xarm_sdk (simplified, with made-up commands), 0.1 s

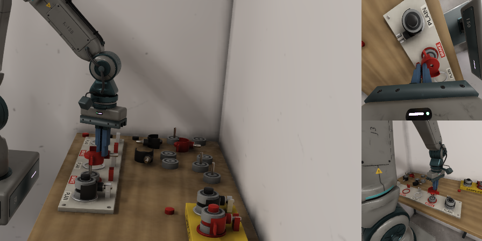R 387 -31 99, 1 0 -100, -94 34 -1, 4. Camera 534 -1404 543, 4 97 -24, 100 -2 8
arm.set_servo_cartesian([386.6, -30.7, 98.9, -179.4, 0.4, -109.8])
arm.set_gripper_position(29)

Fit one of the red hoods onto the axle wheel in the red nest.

arm.set_servo_cartesian([382.0, -34.4, 89.6, -179.4, 0.4, -109.8])
arm.set_gripper_position(2)
